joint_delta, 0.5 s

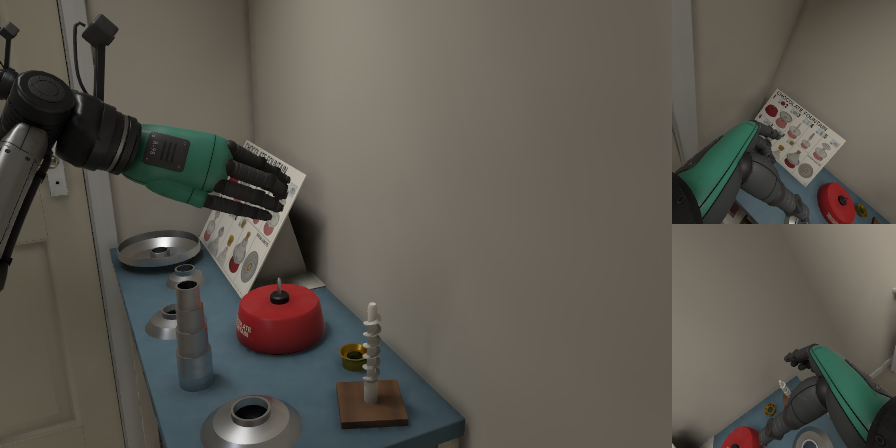R joints 67 69 -28 136 -129 83 -58, 508 -205 394, 62 58 -53, 67 -74 -2, 96, tips 15 -12 123, 21 106 124, 4 106 125, -13 107 122, -28 104 102. L joints 5 53 57 125 77 -88 75, 422 425 382, 56 -66 -50, -71 -69 13, 72, tips 15 12 123, 15 -105 124, 6 -44 74, -10 -40 67, -21 -39 60. Torso joints 221. Base. Camera 302 -835 567, 45 83 -33, 88 -48 0

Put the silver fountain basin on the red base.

R500500500500500500500475i494500500m502437453r503433449l507433466 L500500500500500500500499t500500500i500500501m500500500r500499500l499500500 B500500500
